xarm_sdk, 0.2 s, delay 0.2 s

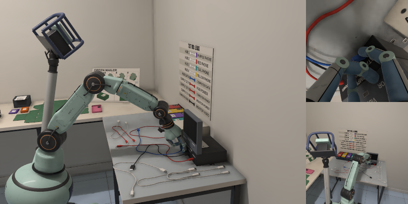R 622 -135 27, 41 0 -91, 91 2 41, 30, tips 0 28 102, 7 7 145, -31 1 146. Base. Camera 171 -1407 710, 22 93 -30, 97 -24 -2
arm.set_servo_cartesian([621.8, -135.5, 27.0, 155.6, 0.2, 91.1])
arm.set_gripper_position(179)
arm.move_thumb(0.0, 28.1, 102.2)
arm.move_index(7.2, 7.4, 145.4)
arm.move_middle(-30.6, 0.9, 146.5)
base.move(0.0, 0.0, 0.0)

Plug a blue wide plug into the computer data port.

arm.set_servo_cartesian([629.9, -135.8, 28.0, 155.3, 0.3, 91.0])
arm.set_gripper_position(151)
arm.move_thumb(0.0, 28.0, 100.7)
arm.move_index(-5.1, -3.8, 140.2)
arm.move_middle(-25.6, -11.6, 144.2)
base.move(0.1, 0.0, 0.0)
